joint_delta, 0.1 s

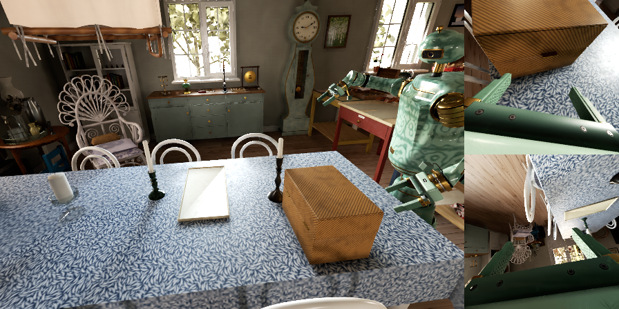R joints 100 56 -80 128 80 -86 -94, 532 -179 359, 74 20 -64, -27 96 -1, 109. L joints 68 129 -105 129 -50 0 129, 286 520 180, 75 -2 -66, -4 -100 -1, 110. Torso joints 314. Base. Camera 613 1296 683, 30 -84 -44, -95 -32 -3

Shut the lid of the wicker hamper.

done
